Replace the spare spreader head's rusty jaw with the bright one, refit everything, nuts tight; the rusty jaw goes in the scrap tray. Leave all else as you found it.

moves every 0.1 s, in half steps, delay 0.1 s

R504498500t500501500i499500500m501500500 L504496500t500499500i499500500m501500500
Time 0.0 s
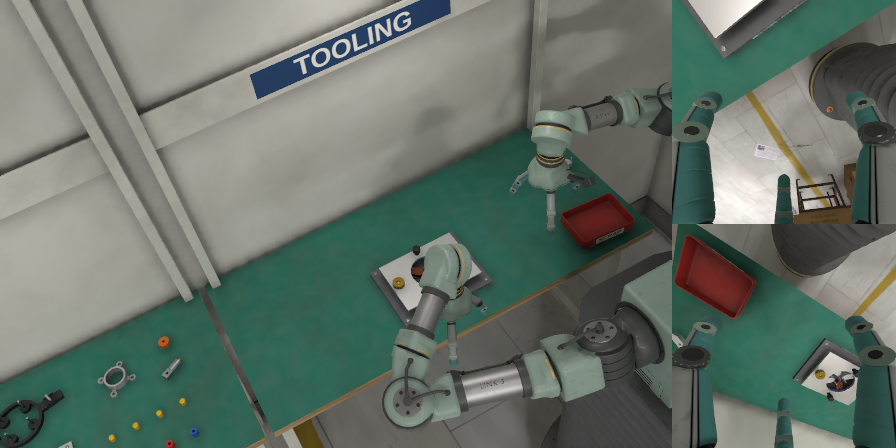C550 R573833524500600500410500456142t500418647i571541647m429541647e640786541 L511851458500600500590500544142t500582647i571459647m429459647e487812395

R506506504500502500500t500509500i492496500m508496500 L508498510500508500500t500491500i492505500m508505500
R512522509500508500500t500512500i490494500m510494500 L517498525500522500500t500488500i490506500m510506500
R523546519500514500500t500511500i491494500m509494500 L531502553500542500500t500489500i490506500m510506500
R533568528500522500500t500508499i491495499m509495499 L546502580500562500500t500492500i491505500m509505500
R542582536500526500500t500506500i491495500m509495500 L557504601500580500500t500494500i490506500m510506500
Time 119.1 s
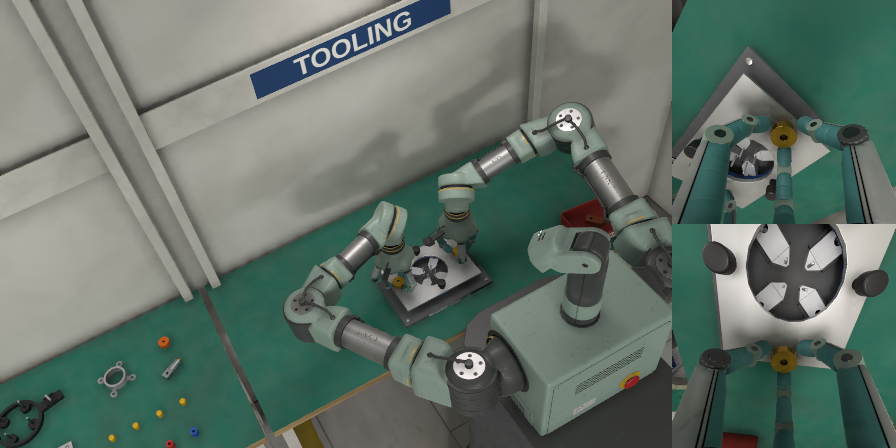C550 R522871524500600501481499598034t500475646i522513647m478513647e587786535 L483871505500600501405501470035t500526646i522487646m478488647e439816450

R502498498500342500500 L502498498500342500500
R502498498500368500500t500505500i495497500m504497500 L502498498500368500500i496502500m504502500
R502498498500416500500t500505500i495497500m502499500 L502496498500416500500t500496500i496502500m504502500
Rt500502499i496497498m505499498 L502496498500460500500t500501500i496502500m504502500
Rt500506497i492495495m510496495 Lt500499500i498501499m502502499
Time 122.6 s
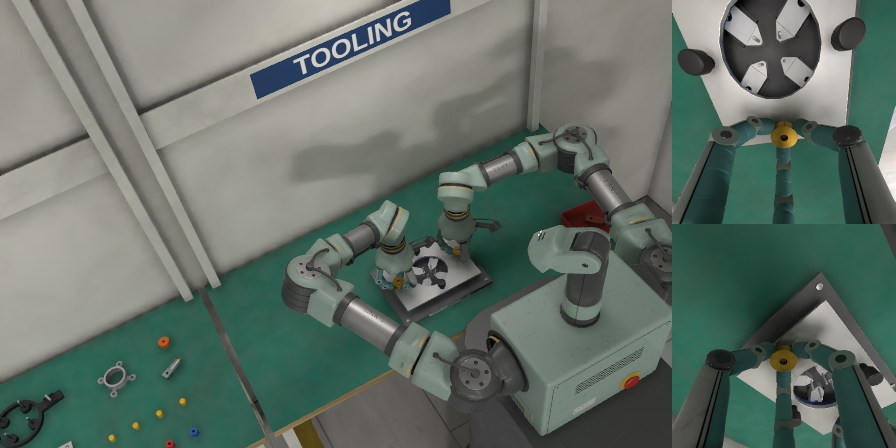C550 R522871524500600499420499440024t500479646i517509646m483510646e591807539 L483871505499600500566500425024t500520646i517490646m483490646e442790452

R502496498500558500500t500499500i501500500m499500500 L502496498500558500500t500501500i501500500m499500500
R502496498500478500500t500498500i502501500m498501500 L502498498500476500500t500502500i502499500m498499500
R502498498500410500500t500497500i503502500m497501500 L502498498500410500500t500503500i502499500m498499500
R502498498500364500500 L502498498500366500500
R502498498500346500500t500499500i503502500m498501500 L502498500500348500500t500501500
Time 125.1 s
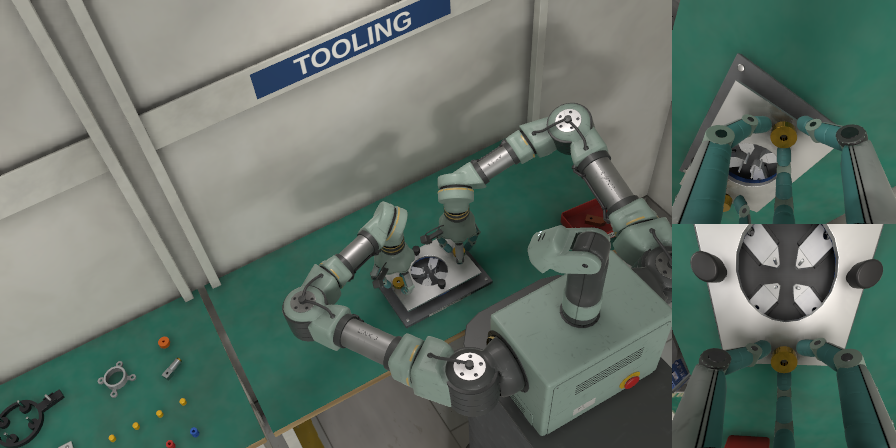C550 R522871524500600500491500600034t500475646i522512647m478513647e587787535 L483871505500600501401500484034t500526647i522488647m478487647e439814450

R502498500500342500500t500504500i495498500m504497500 L502496500500342500500t500494500m504503500
R504498498500350500500t500504500m504497500 L502498498500350500500t500494500i496503500m504503500
R502496498500390500500t500504500i495498500m505497500 L502498498500392500500i496503500m505503500
Rt500499500i499499499m501500499 L502498498500440500500t500497499i497501499m503502499
R502498498500478500500t500503498i495496497m507497497 Lt500493497i492504496m507505496
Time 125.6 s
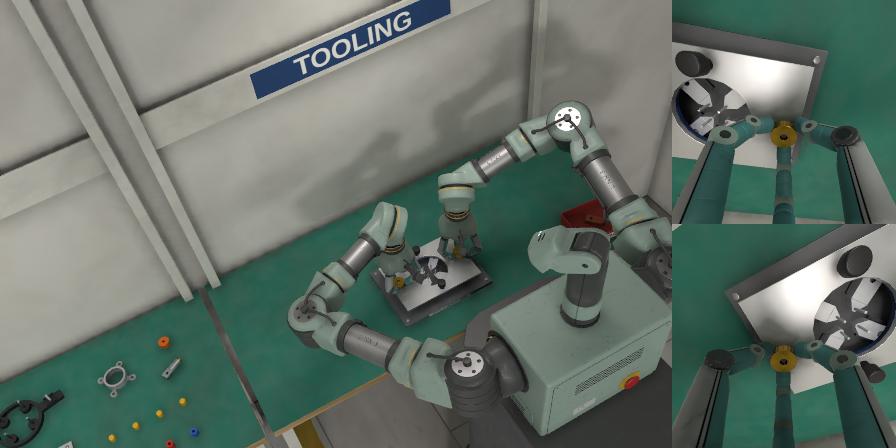C550 R522871524500600500409500541027t500478647i518511647m481510647e586784535 L483871505500600501466501406027t500521648i519490647m482489647e440822450

Rt500508497i490493495m512495494 Lt500489495i487507493m512507493
Rt500511496i487491493m515493493 Lt500488495i486508493m513508493
Lt500489495
R502496498500526500500t500509496i488492494 L504496500500526500500
R502496498500574500500 L502496500500574500500
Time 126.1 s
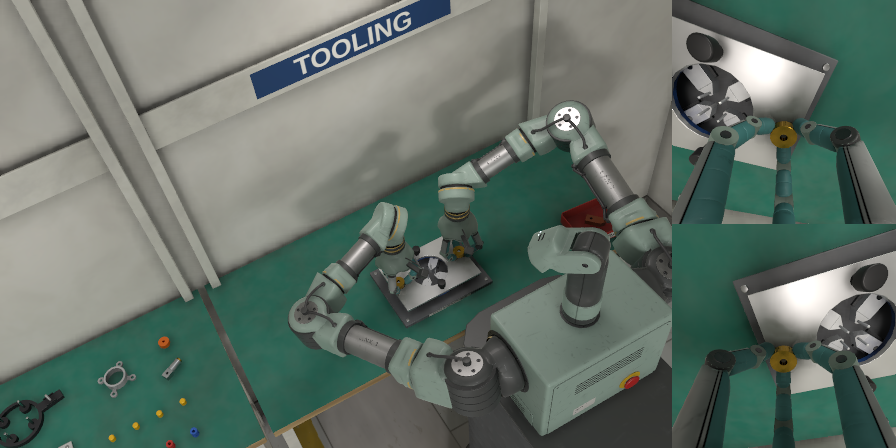C550 R522871524500600500405500532024t500479646i517510646m482510646e586784535 L483871505500600500475500403024t500520647i518490646m483490646e440823450

R502496498500618500500 L502496500500618500500
R502496498500646502500 L502496500500646500500
R502496498500654502500 L502498498500654500500
R502496498500658502500 L502498498500658500500
R502498498500658500500 L502496498500658500500
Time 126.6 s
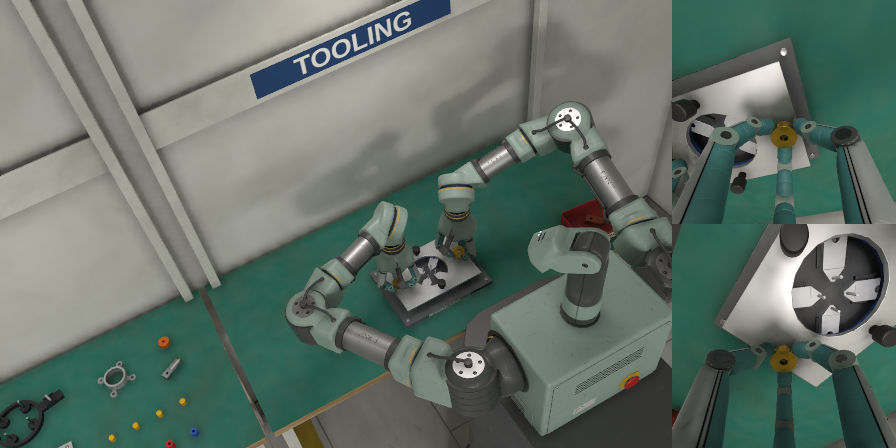C550 R522871525500600500443500582024t500480646i518509646m483511646e587786535 L483871505500600500422500437024t500520647i517489646m482491646e439817450

R502496498500660500500i486494494m512491494 L502496500500658500500
R502496498500660500500 L502496500502658500500i489509494m514505494
R502496498500660500500 L502498500502658500500
R502498498500658500500 L502498498502660500500
R502498498500658500500 L502498498500660500500
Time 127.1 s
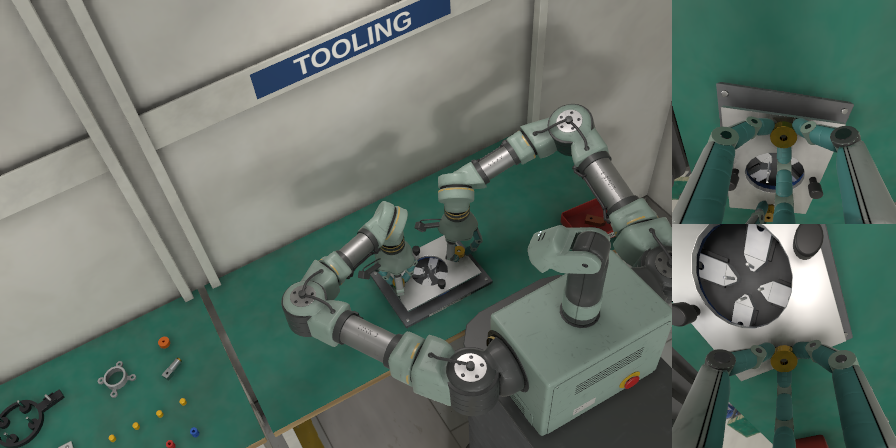C550 R522871525500600500548500587024t500480646i518510646m483510646e587789536 L483871505500600500409500542024t500520647i517489646m482490646e439809450

R500498498500658500500 L502498498500658500500
R502496498500658500500 L502498498500658500500
R502498498500658500500 L502496498500658500500
R502496498502658500500 L502496498500658500500
R502498498502658500500 L502498498500658500500
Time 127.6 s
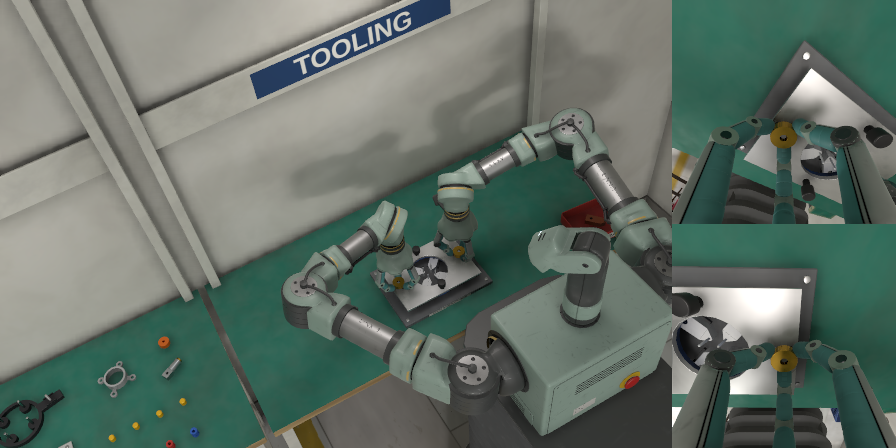C550 R522871524500600500599499484024t500480646i518510647m483510646e588793537 L483871505501600500509500600024t500520647i517490646m483490646e439802451

R502498498500658500500 L502498498500658500500
R502498498500658500500 L502498498500658500500
R502498500500660500500i486494493m511491494 L502496498500658500500
R502496498500660500500 L502498498500660500500
R502498498500660500500 L502498498500660500500
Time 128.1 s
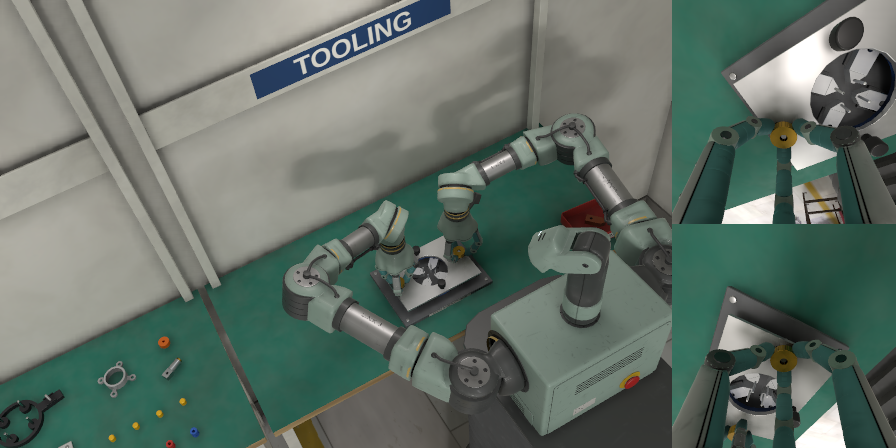C550 R522871524500600500540499408024t500479646i518509647m483510646e589798538 L483871505500600499589500546024t500520647i517490646m483490646e441795452

R502496498500658500500 L502498498500660500500
R502498498500658500500 L502496500500658500500
R502498500500658500500 L502498500500658500500
R502498500500658500500 L502498500500658500500
R502498500500632500500t500505498i493497497m506496497 L502498500500634500500t500495498i494505497m507503497
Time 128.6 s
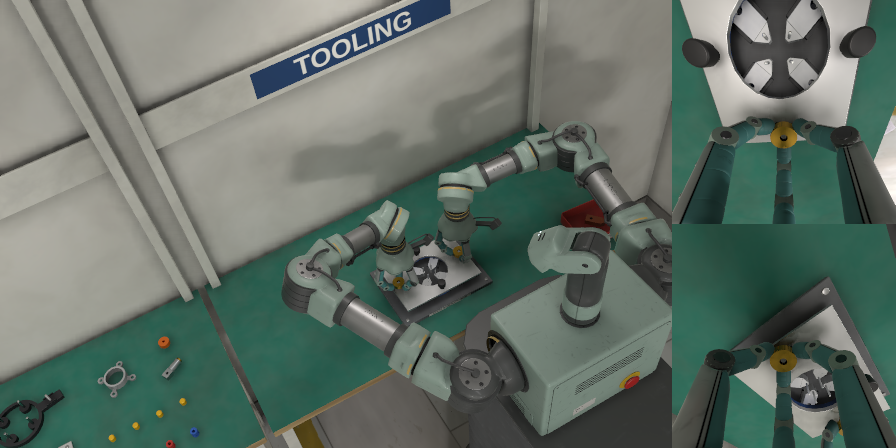C550 R522871524500600499427499432024t500479646i517509646m483509646e590805539 L483871505499600500573500432024t500520647i517490646m483490646e442790452

R502496498500588500500t500500501i500500501m501500500 L502496500500588500500t500500501i500500501m501500500
R502498498500516500500t500498500i501501500m499501500 L502498498500516500500t500501500i501499500m499499500
R502498498500442500500t500497500i502502500m497501500 L502498498500440500500t500502500i503499500m498498500
R502498498500384500500i502502499 L502498498500384500500t500503499i504498499m497498499
R502498498500354500500 L502498498500354500500
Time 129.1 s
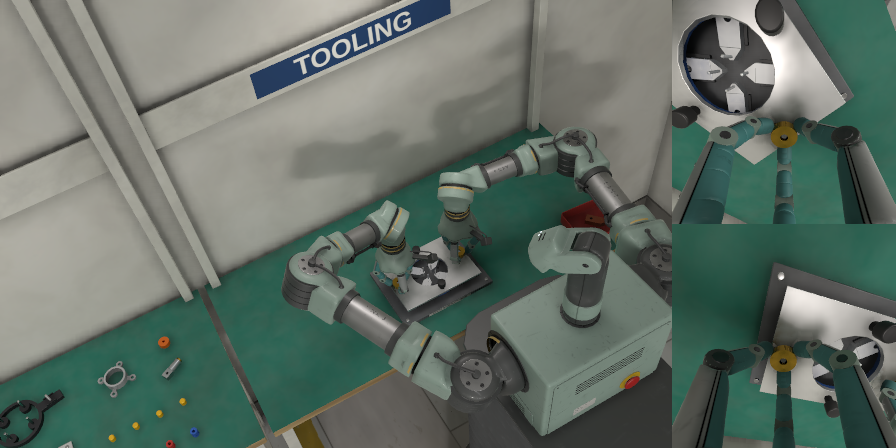C550 R522871524500600499404499474028t500477646i519511647m481510647e591809539 L483871505499600500533500406028t500522647i519489647m481489647e443788452

R502498498500344500500t500501500m499501500 L502498500500344500500t500503500i501499500m498499500
R502498498500342500500t500501500i501500500m499502500 L502498500500342500500i501500500
R502496498500342500500i501501500m498502500 L502498498500342500500t500501500
R502498500500342500500t500499500i501501500 L500498498500342502500
R502498500500342500500 L502498498500342500500
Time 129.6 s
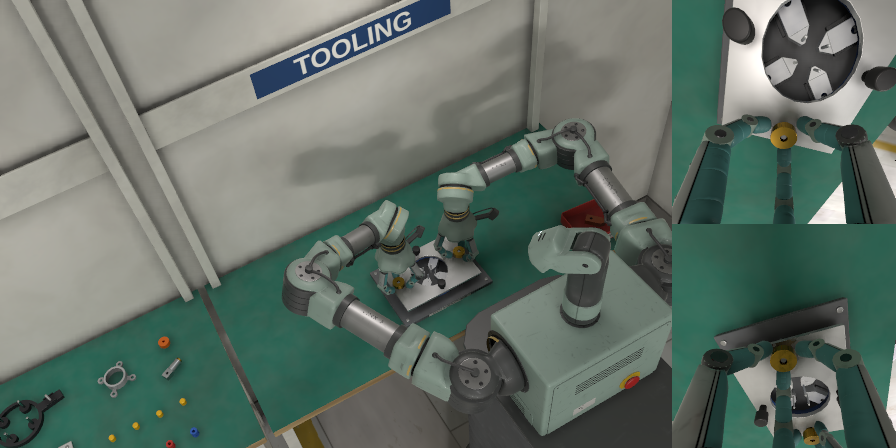C550 R522871524500600499476499403031t500476646i521512646m479512646e590801539 L483871505500600499598500483034t500525647i522487646m478488646e441793452

R502498500500342502500 L502498498500342502500
R502496498500340502500 L502498498500340500500
R502496498500340500500 L502496498500340502500
R502498498500340500500t500499500 L502498498500340500500
R502498498500342500500 L502498500500342502500
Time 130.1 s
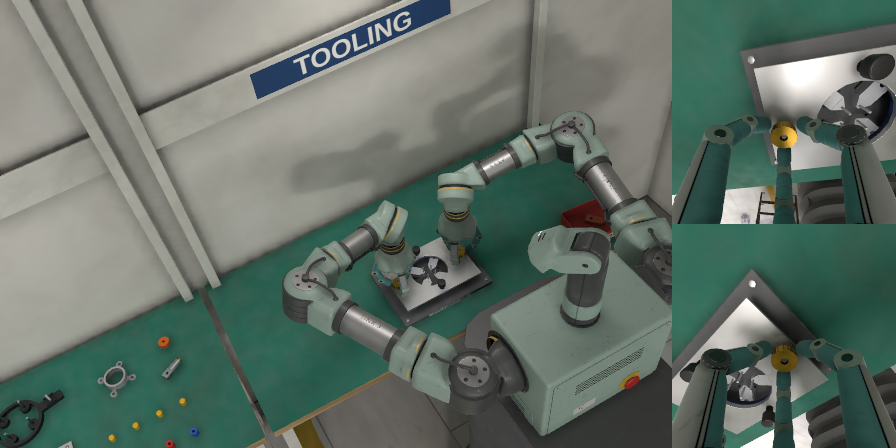C550 R522871524500600500577500436033t500476646i521512646m478512646e589795538 L483871505501600499558500581034t500525647i522488646m478487646e440799451

R502498500500342500500i501500500 L502498500500342500500
R502496500500342500500 L502496500500342500500
R502496498500342500500 L502498498500342500500
R502498498500342500500 L502498498500342502500
R504498498500342500500 L502498498500342502500
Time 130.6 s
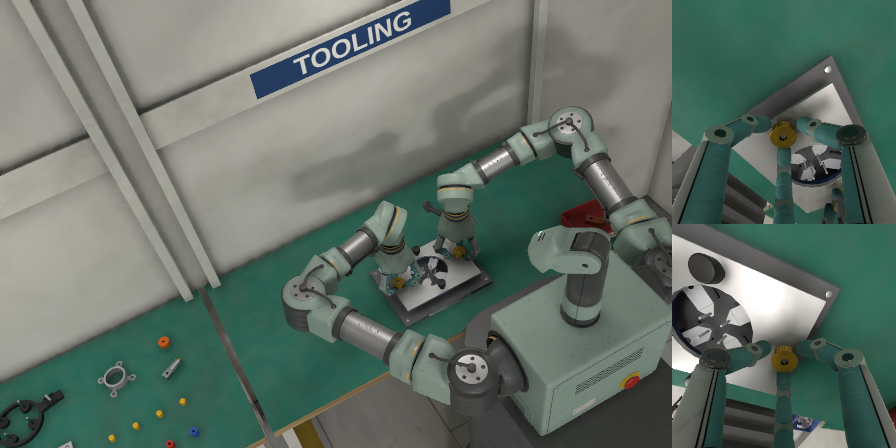C550 R522871525501600500591499541034t500475646i522512646m478512646e587790536 L483871505501600500453501588034t500525647i522488646m478487646e439806450

R504498500500340500500 L504498498500340500500
R504498500500340500500 L504498500500340500500
R502498498500340500500 L502496500500342500500
R502496500500342500500 L502496500500342500500
R502496498500342500500 L502498498500342500500
